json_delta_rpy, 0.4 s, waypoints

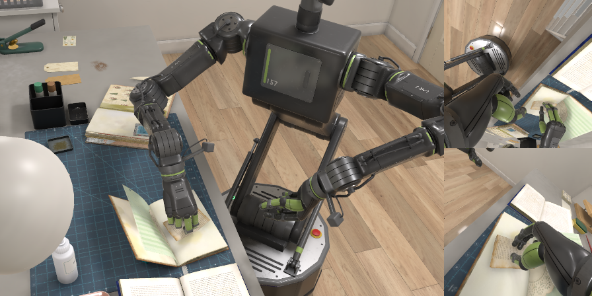R 538 -69 32, -10 0 -100, 67 74 -6, 13, tips 15 32 124, 24 59 125, 6 60 124, -10 40 66, -21 39 60. L 473 116 123, 31 -88 -35, 34 -24 91, 14, tips 15 -27 124, 15 -67 125, 7 -43 74, -10 -40 66, -22 -39 59. Camera 1280 329 1024, -69 -30 -65, -46 89 8

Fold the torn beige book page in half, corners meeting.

{"right": {"position": {"x": -1.8, "y": -2.3, "z": -9.5}, "rotation": {"roll": -0.6, "pitch": 0.7, "yaw": -0.2}, "grip": 0.21, "thumb": {"thumb_x": -0.1, "thumb_y": 0.0, "thumb_z": -0.1}, "index": {"index_x": -0.5, "index_y": 7.3, "index_z": 1.5}, "middle": {"middle_x": 0.5, "middle_y": 7.1, "middle_z": 4.4}, "ring": {"ring_x": 0.0, "ring_y": 0.0, "ring_z": 0.1}, "little": {"little_x": 0.2, "little_y": 0.0, "little_z": 0.2}}, "left": {"position": {"x": 0.0, "y": -0.2, "z": 0.0}, "thumb": {"thumb_x": 0.2, "thumb_y": 0.7, "thumb_z": 0.1}, "index": {"index_x": -0.1, "index_y": 0.4, "index_z": -0.1}, "middle": {"middle_x": -0.1, "middle_y": 0.0, "middle_z": -0.4}, "little": {"little_x": 0.2, "little_y": 0.0, "little_z": 0.1}}}
